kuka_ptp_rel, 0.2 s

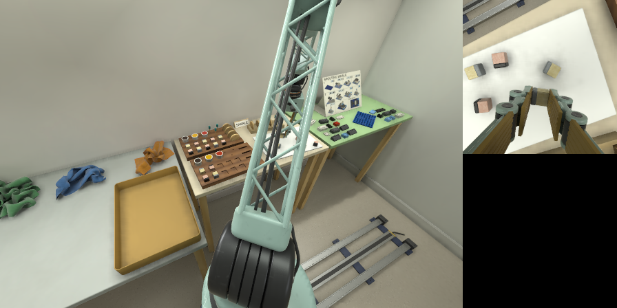R joints 84 44 96 0 39 -10, 111 -821 91, 1 -1 -100, 97 26 0, 28. Torso joints 102. Base. Camera 14 134 738, 31 -68 -67, -91 -41 0

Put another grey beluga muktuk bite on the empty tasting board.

PTP_REL {A1 -2.38, A2 -2.42, A3 5.17, A4 -0.08, A5 -2.67, A6 -12.10}
GRIP(27.7)
